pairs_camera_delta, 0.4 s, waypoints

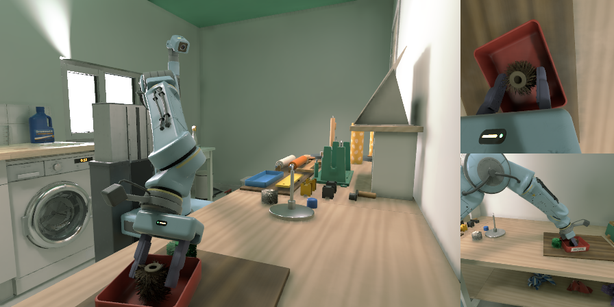R -135 175 418, -21 87 -44, -93 -5 35, 50. Camera 1091, 0 -99 -12

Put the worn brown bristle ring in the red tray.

position x=+0 y=+0 z=+0 rotation rx=+0.1 ry=+0.0 rz=+0.0 grip=+10
